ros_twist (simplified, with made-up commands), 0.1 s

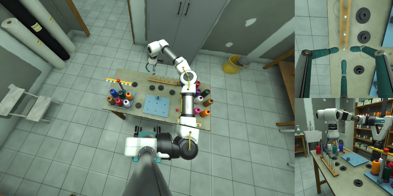R 701 -27 156, -1 0 -100, -79 61 0, 38, tips 0 -23 200, 23 13 200, -23 13 200. Base. Camera 78 -3 1032, 36 1 -93, 3 -100 0

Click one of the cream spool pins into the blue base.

twist: {linear: {x: 0.004, y: 0.003, z: -0.001}, angular: {x: 0.00, y: 0.00, z: 0.00}}
gripper: {position: 0.023}
thumb: {thumb_x: 0.000, thumb_y: 0.011, thumb_z: 0.000}
index: {index_x: 0.000, index_y: 0.000, index_z: 0.000}
middle: {middle_x: 0.000, middle_y: 0.000, middle_z: 0.000}
cmd_vel: {linear: {x: 0.000, y: 0.000}, angular: {z: 0.00}}
